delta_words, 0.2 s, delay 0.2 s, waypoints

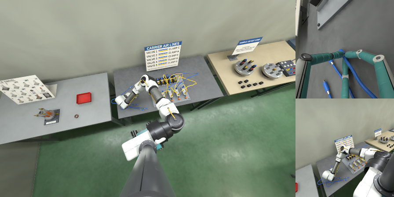R -129 1120 515, 51 62 59, -41 78 -47, 4, tips 0 -10 199, 6 4 200, -7 6 200. Base. Head -28 69. Camera 1141, 0 93 36, 100 0 0

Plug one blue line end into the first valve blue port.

R left 1 up 6 close 4t500508498i497497499m507490496 B500500500 E501500
